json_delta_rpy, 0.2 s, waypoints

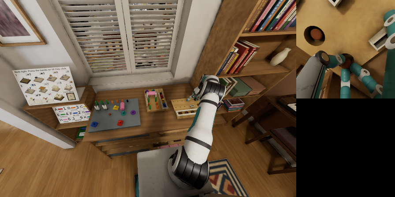R 634 -419 45, 0 -2 -100, 98 -18 1, 15, tips 0 -15 146, 96 -31 142, 10 13 146, -9 12 146, -96 -31 142. Base. Head -8 48. Camera 21 173 814, 66 -9 -74, -14 -99 0

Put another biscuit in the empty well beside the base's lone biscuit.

{"arm": {"position": {"x": 0.0, "y": 0.4, "z": -3.0}, "rotation": {"roll": 0.0, "pitch": 0.1, "yaw": 0.0}, "grip": 0.10, "thumb": {"thumb_x": 0.0, "thumb_y": -1.0, "thumb_z": 0.0}, "index": {"index_x": 0.4, "index_y": 0.0, "index_z": -0.2}, "middle": {"middle_x": 0.0, "middle_y": 1.0, "middle_z": 0.0}, "ring": {"ring_x": 0.0, "ring_y": 1.0, "ring_z": 0.0}, "little": {"little_x": 0.3, "little_y": 0.2, "little_z": 0.0}}, "base": {"forward": 0.0, "left": -0.1, "turn_left": 0.0}}
